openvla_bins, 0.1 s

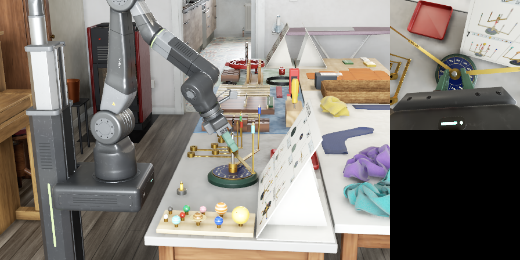R 118 50 1747, 51 79 34, 22 27 -94, 27. Camera 1435, -2 -96 -28

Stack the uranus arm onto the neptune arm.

128 135 130 128 128 128 35
